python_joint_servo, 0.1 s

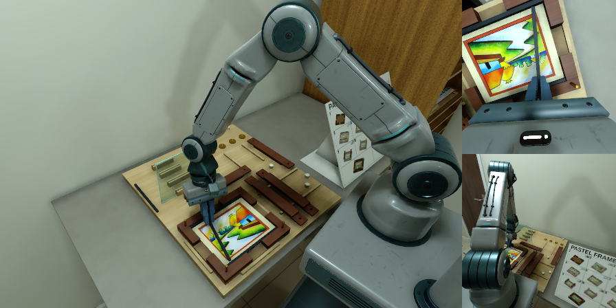R joints -22 48 4 108 15 36 34, 447 230 52, -24 11 -97, 37 93 1, 6. Torso joints 592. Base. Camera 61 612 731, 49 -60 -63, -75 -66 4
arm.servo_j([-0.385, 0.834, 0.067, 1.880, 0.257, 0.621, 0.586])
arm.gripper.move(0.006)
torso.move(0.592)
base.move(0.000, 0.000, 0.000)

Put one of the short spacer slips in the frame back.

arm.servo_j([-0.415, 0.852, 0.070, 1.835, 0.216, 0.657, 0.560])
arm.gripper.move(0.000)
